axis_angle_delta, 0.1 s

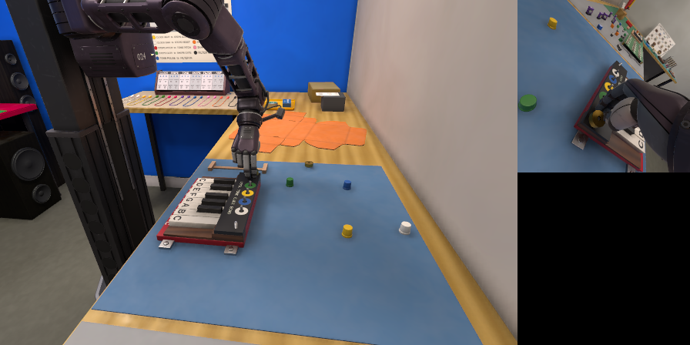R 448 -184 51, 0 0 -100, -1 -100 0, 0, tips 6 48 96, 20 50 105, 5 53 106, -9 34 53, -18 34 48. Base. Camera 558 -805 374, -13 88 -46, 99 14 -2

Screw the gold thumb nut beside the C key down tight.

position: 0.2 0.9 0.2; rotation: 0.35 0.67 -0.66 0.8; gripper: 1.4; thumb: 0.5 -2.4 0.9; index: 0.0 0.2 0.0; middle: 0.0 0.0 -0.1; ring: 0.0 0.0 0.2; little: 0.0 -0.1 0.2
base: 0.0 0.0 0.0
